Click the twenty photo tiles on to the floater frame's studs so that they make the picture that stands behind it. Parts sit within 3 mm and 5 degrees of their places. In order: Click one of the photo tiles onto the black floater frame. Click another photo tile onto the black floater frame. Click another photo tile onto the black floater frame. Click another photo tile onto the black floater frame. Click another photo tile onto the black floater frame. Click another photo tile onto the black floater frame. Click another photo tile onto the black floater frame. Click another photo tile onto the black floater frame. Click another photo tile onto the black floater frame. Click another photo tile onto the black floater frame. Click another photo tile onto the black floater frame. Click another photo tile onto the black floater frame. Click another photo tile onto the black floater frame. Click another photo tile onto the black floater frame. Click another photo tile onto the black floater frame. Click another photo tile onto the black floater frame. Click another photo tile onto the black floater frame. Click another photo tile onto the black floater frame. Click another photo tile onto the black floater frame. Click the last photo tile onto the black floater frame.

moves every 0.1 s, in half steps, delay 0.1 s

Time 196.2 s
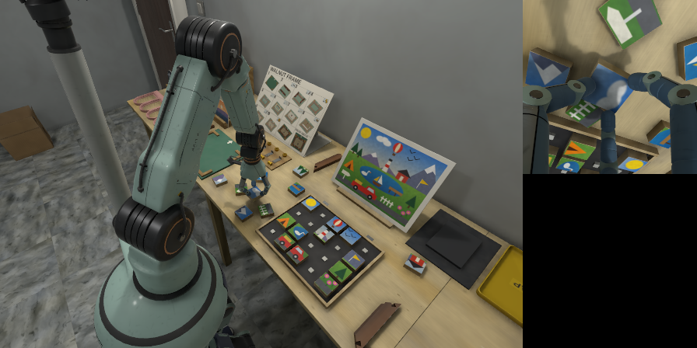C543 R487686428500600500583500556043t500474646i528514647m472514646e473546392

hold
R500500500
hold
hold
R517496493
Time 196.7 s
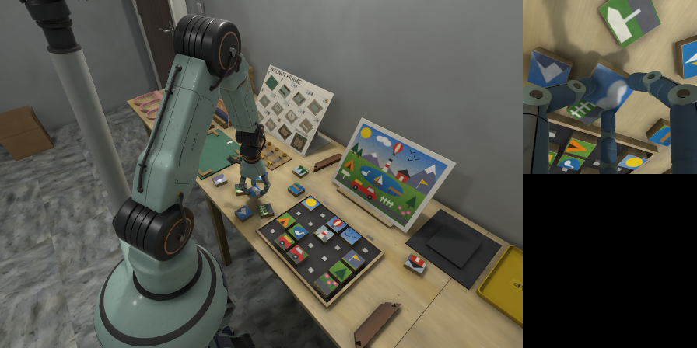C543 R487685428500600500583500556043t500474646i528514647m472514646e473545391

R538492487
R561488479500498500500
R580486471
R593488466500498500500
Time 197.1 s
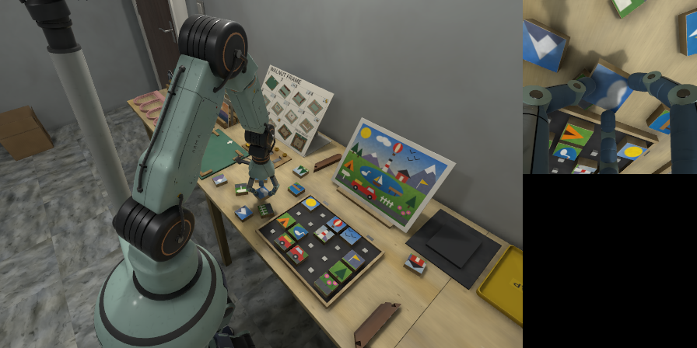C543 R497683424500600500582500557043t500474646i528514647m472514646e476545388

R603492464500496500500
R608496461
R608500461499498498500
R605506463499496498500
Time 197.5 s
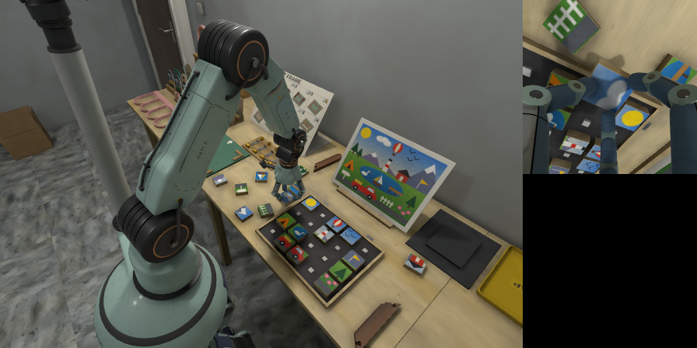C543 R519682416499600501581500558043t500474646i528514647m472514646e486546382

R603510464
R593514466499498498500
R582516470499498498500
R559516480
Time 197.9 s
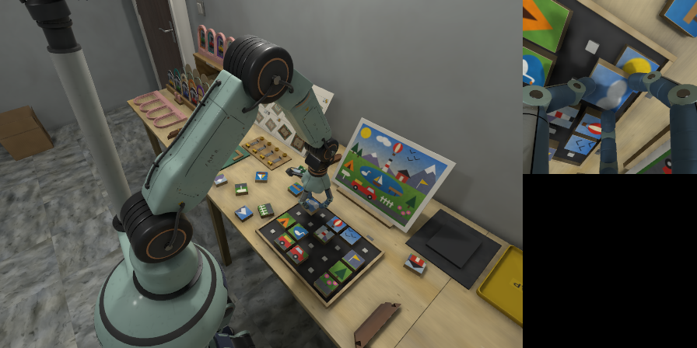C543 R540684408499600500580501560043t500474646i528514647m472514646e497552378

R540512486
R522508491
R512504496
hold
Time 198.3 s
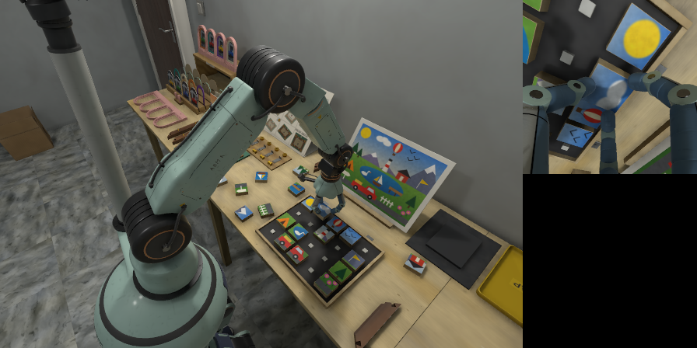C543 R548687405499600500580501560043t500474646i528514647m472514646e502556377

hold
hold
R500506500
R500514500
R501516502
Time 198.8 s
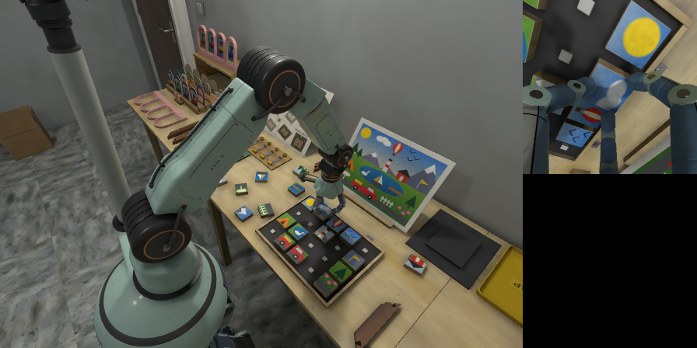C543 R548687405500600500580500561043t500474646i528514647m472514646e503557377

R499514503
R500512500
R500512500
R500514500
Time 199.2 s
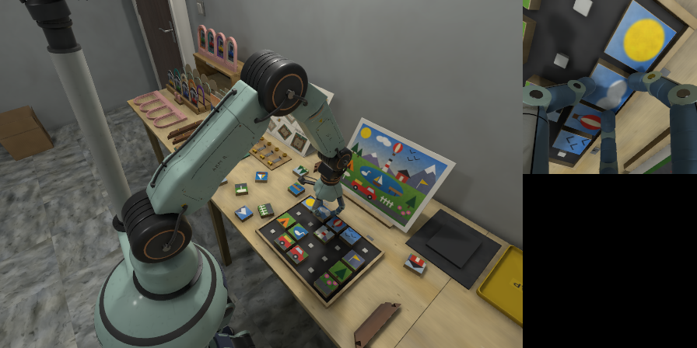C543 R548691405500600500580500561043t500474646i528514647m472514646e504559378

R500518500
R500522500
R500526500
R501526502
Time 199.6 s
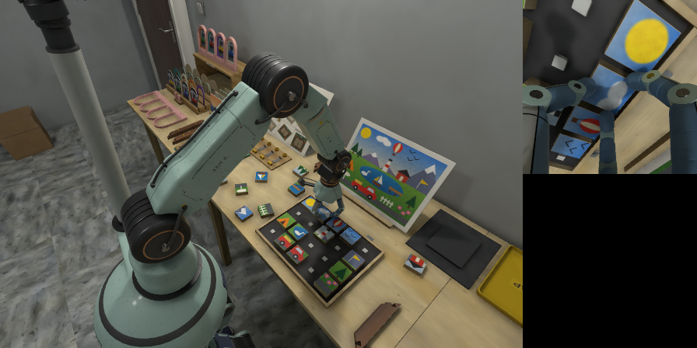C543 R548692405500600500580500561042t500475645i528512646m472512646e505560378

R501524502
R500514500
R500504500
R501498502
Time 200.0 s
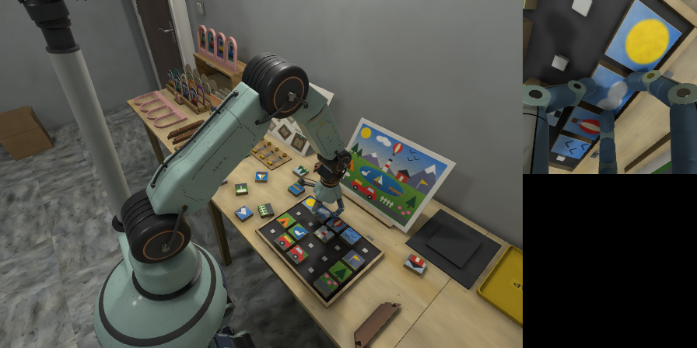C543 R548692405500600500580500561042t500475645i528512646m472512646e505560378

R501494502
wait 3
Rt500502499i489498497m511498497
R500496500t500495501i497502499m504502499
Rt500487501i505507500m495506500
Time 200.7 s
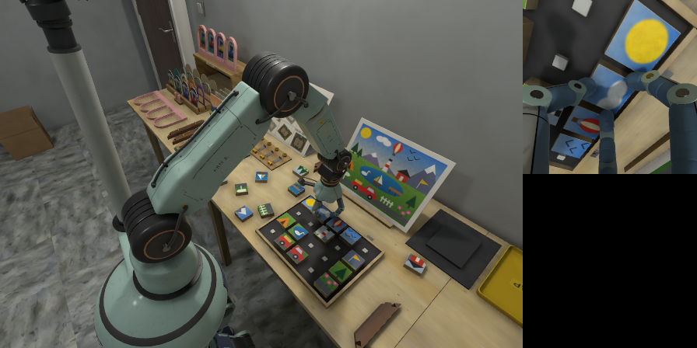C543 R548692405499600500580501561041t500475645i528512646m472512646e505560378

R500496500t500485501i508508500m493508500
R500498500i509508500m492509500
Ri505504500m495505500
Rm498502500
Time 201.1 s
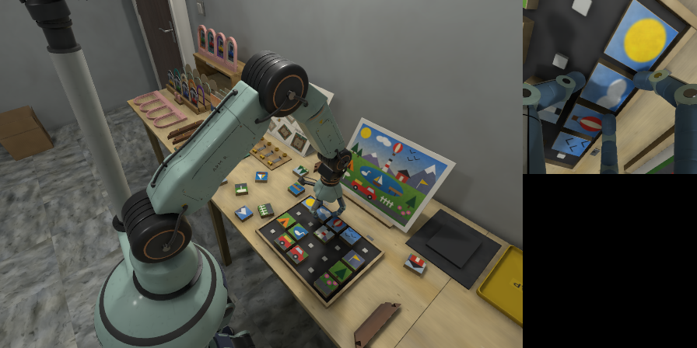C543 R548691405500600500580500561061t500461646i534519646m466519646e504559378

hold
R500500500
R500496500
R500486500
R500474500
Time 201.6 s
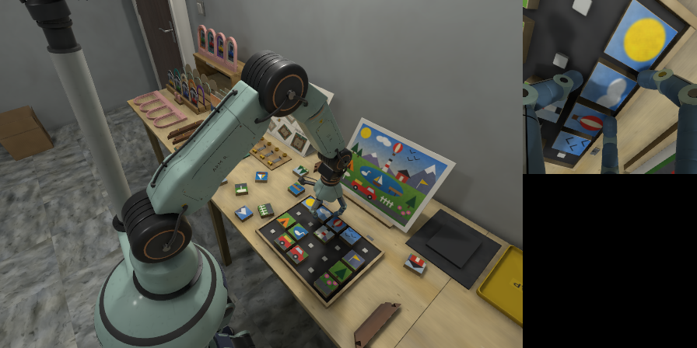C543 R548690405500600500580500561066t500459646i535521646m464521646e504559378

R482472500
R449478502
R420482504
R399482506
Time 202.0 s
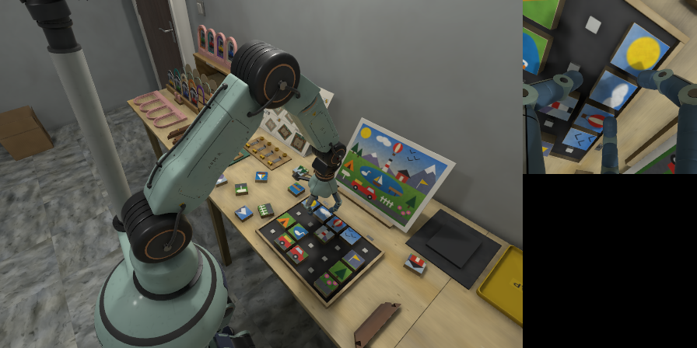C543 R541685406500600500580500561066t500459646i535521646m464521646e500554377

R388486507500498500500
R386492506
R388498507
R388500507
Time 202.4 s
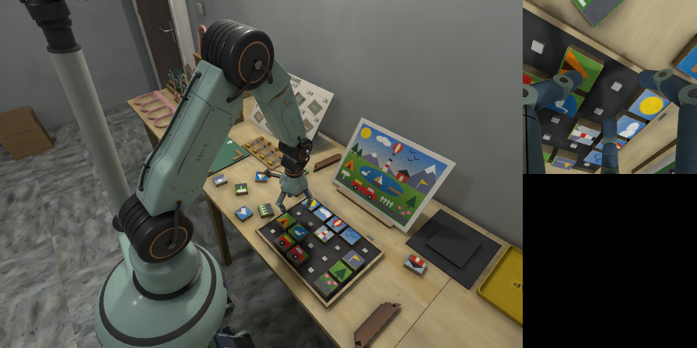C543 R517683407501600500579499561066t500459646i535521646m464521646e488545378

R386502506
R386506506
R393510507
R405514505
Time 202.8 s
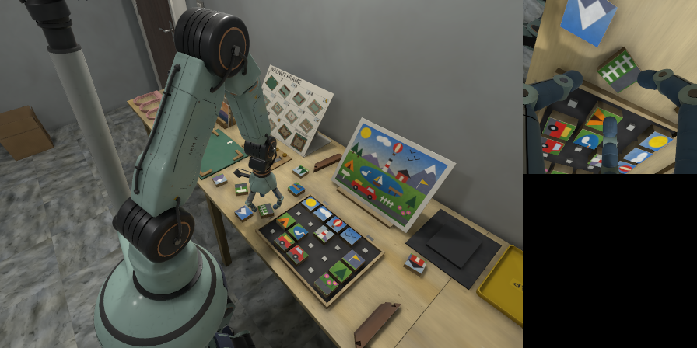C543 R493683409501600500579499561066t500459646i535521646m464521646e477541381

R423516505
R446514504
R464510501
R482504500501500502500
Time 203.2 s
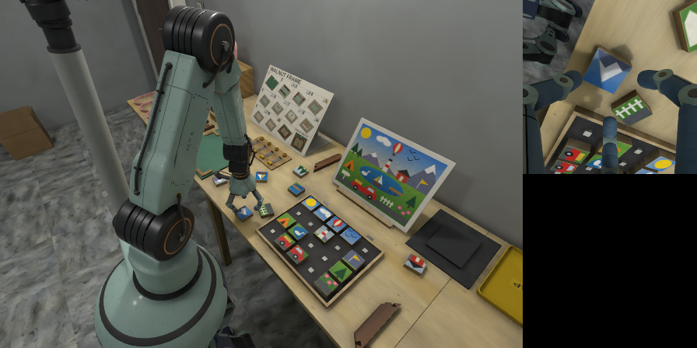C543 R478686410501600500579499561066t500459646i535521646m464521646e471541385

R491502500
hold
hold
hold
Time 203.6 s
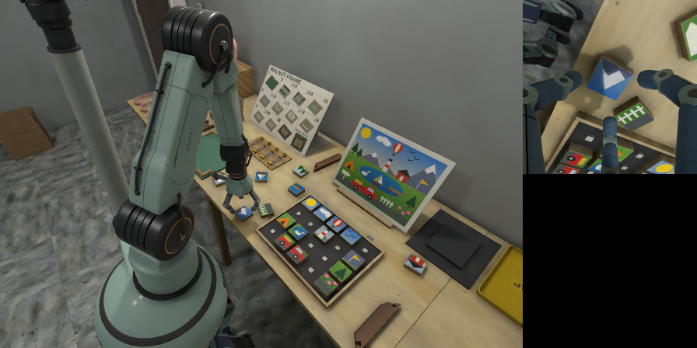C543 R476687410500600500579500561066t500459646i535521646m464521646e470541386

R502516499
R502530499500498500500
R503532501
R502526499
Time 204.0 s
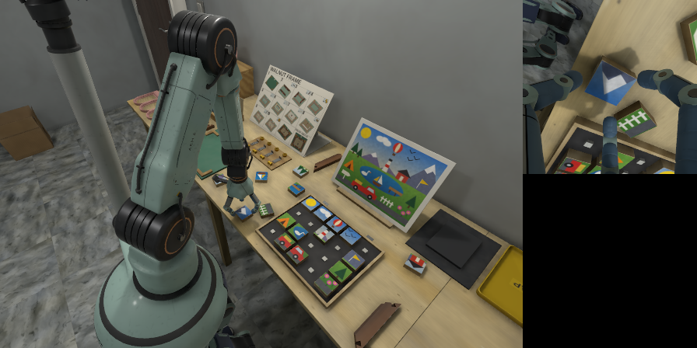C543 R476691410500600500578500562066t500459646i535521646m464521646e471543389

R499520498
R500512500
hold
R500500500
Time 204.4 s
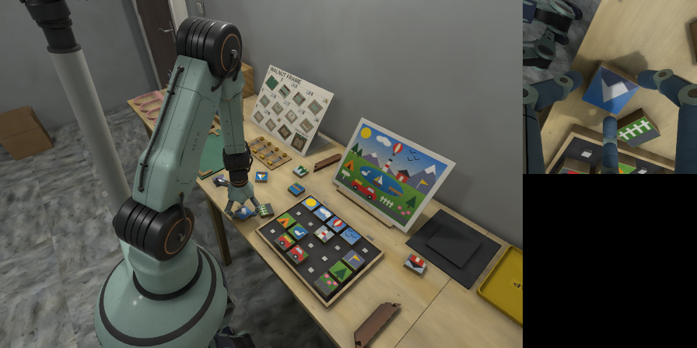C543 R477694410500600500578500562066t500459646i535521646m464521646e473547393

hold
Rt500511500i490494500m510494500
hold
Rt500511500i490494500m510494500
